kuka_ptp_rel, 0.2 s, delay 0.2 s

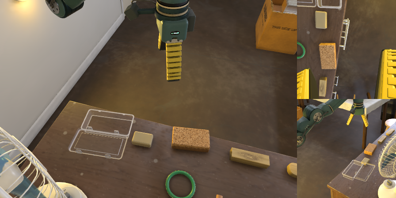R joints 39 28 84 3 0 -115 -39, 337 -351 1078, 0 0 -100, 0 100 0, 92. Torso joints 308. Base. Camera 241 -752 1421, 7 65 -76, 99 -13 -2

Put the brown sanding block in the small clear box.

PTP_REL {A1 0.25, A2 0.26, A3 -0.26, A4 -0.04, A5 -0.14, A6 0.06, A7 -0.31}
SET_base({forward 1.1, left 2.0, turn_left -0.03})
